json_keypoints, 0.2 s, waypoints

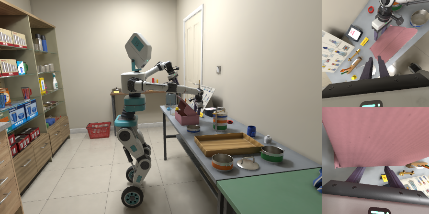R 618 -38 62, 2 42 -91, -13 90 42, 71. L 463 42 300, 40 2 -92, -50 -83 -24, 19. Base. Camera 179 -1842 558, 5 97 -22, 100 -6 -3
{"right": {"points": [616.5, -89.1, 170.9, 624.2, -79.0, 43.3, 612.5, 2.4, 81.2]}, "left": {"points": [415.5, 39.2, 410.7, 453.0, 25.7, 295.8, 472.8, 58.2, 305.1]}, "base": [0.0, 0.0, 0.000]}

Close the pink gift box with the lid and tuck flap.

{"right": {"points": [616.6, -89.4, 170.9, 624.3, -79.2, 43.3, 612.6, 2.2, 81.2]}, "left": {"points": [420.0, -2.4, 412.8, 438.7, -25.2, 289.9, 490.9, 29.7, 313.2]}}
